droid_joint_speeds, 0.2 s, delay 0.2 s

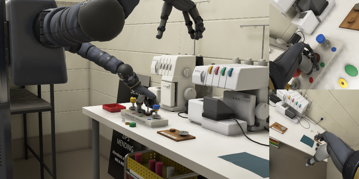R joints 90 91 -49 129 92 -92 39, 380 -363 1138, 0 0 -100, 100 0 0, 96, tips 15 -12 123, 21 106 124, 4 106 125, -13 107 122, -28 104 102. L joints 76 48 -105 100 42 -42 58, 566 182 778, 0 0 -100, -95 32 0, 11, tips 17 -28 107, 18 -65 108, 7 -44 63, -10 -42 57, -22 -42 51. Torso joints 657. Base. Camera -169 -1252 1134, 42 90 -15, 91 -42 1

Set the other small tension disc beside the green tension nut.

[0.00, -0.01, 0.00, 0.00, -0.01, 0.00, 0.00, 0.00, 0.000, 0.000, 0.000, 0.000, 0.000, 0.000, 0.000, 0.000, 0.000, 0.000, 0.000, 0.000, 0.000, 0.000, 0.000, 0.13, 0.06, 0.04, 0.11, 0.16, -0.10, -0.09, 1.00, 0.000, 0.000, 0.000, 0.000, 0.000, 0.000, 0.000, 0.000, 0.000, 0.000, 0.000, 0.000, 0.000, 0.000, 0.000, 0.000, 0.000, 0.000, 0.00]
